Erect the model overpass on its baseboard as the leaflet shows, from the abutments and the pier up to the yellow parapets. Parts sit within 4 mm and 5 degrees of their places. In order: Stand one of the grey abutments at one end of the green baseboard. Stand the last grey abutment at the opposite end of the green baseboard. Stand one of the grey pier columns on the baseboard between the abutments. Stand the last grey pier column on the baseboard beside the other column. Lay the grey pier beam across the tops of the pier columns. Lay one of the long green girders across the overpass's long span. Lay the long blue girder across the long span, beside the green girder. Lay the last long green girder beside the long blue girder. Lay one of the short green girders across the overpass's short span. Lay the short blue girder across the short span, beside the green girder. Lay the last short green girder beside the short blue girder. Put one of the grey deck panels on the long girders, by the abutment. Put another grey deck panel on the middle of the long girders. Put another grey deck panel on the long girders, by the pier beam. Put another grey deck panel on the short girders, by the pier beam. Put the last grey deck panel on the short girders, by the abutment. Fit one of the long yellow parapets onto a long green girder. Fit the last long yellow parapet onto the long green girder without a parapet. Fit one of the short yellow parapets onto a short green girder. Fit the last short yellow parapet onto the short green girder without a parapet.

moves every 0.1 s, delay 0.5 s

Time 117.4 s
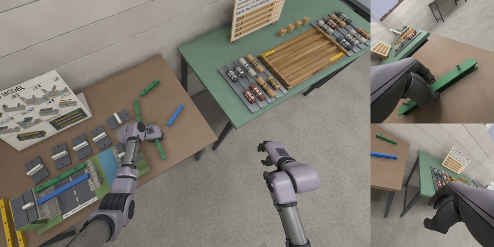C569 R583681283500600500500500600033t515523624i523571626m505571625r489540566l473538559e586642178 L461728314500600500408500461013t515469624i522440625m505443626r489460566l473462559e447647235 E500569

L491450482501483498500t501481494i499510497m500510495r500500497
L486459470500483499500t501483494r500500497l500500498
L483469459500482499500i499510496l500500498
L480483452500483499500r500500497l500500498
L478492449501483499500l500499498
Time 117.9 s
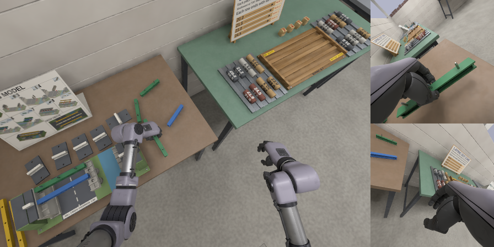C569 R583681283500600500500500600033t515523624i523571626m505571625r489540566l473538559e586642178 L461712314501600501415501447008t516466624i522441625m505444625r489460564l473462558e449650225 E500569

L476497446501482499500
L477500447501483499500r500499498l500499498
L477500447501483499500
L478500448501483499500
L477500447502482500500r500499499l500499499
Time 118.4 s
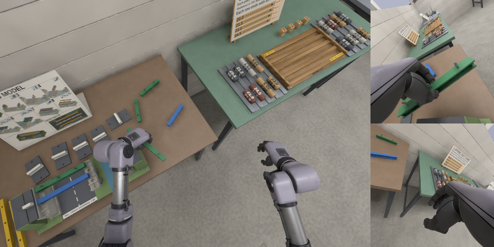C569 R583682281500600500502500600033t515523624i523571626m505571625r489540566l473538559e585642176 L454692297503600503435504424007t515465624i521442625m505445625r489460560l473462555e447652199 E500569

L478500448502483500500
L478502448501483500500
L478505451501483500500r500499499l500499499
L483511461501485500500
L490515474501490501500
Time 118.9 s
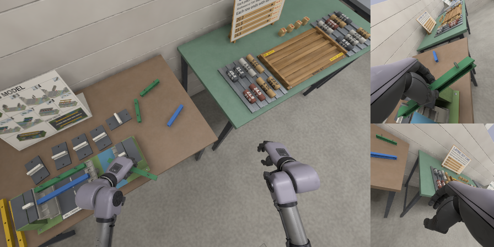C569 R583681283499600500500500600033t515523624i523571626m505571625r489540566l473538559e587642178 L441691268503600507465507407007t515465624i521442625m505445625r488459557l473461552e440641163 E500569

L496511489501495501500
hold
L499500500500499500500
L500500500
hold
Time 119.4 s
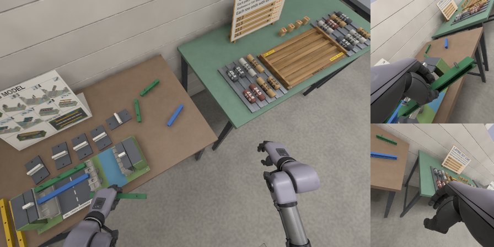C569 R583682281499600500502500600033t515523624i523571626m505571625r489540566l473538559e585642176 L429693242501600510494510401007t515465624i521442625m505445625r488457556l472460551e432619139 E500569

hold
B501501501
B505504508
B514510521
B525518536
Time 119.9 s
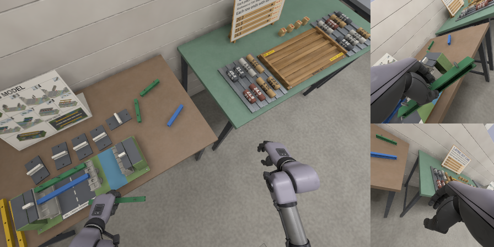C569 R583681283500600500500500600033t515523624i523571626m505571625r489540566l473538559e586642178 L429696239500599511500511401007t515465624i521442625m505445625r488457556l472460551e436617137 E500569

B535526549
B541532559
B547536568
B549538571
B549539573
